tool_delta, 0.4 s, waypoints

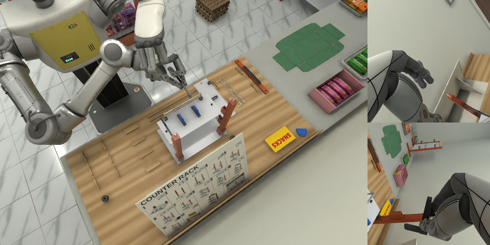R -17 572 381, 59 62 -52, 78 -27 56, 0, tips 17 41 134, 18 56 136, 7 48 68, -11 47 60. L -78 418 333, 17 95 -25, 7 24 97, 57, tips 13 -14 134, 26 -87 136, 7 -88 135, -11 -43 71. Base. Camera 1701, -2 92 38, 100 2 0

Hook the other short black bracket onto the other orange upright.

R524599592525478479500t504532484i507467481m500500500r500499500 L500500499500500500501t500500500i500499500m500500500r500500500 B500500500
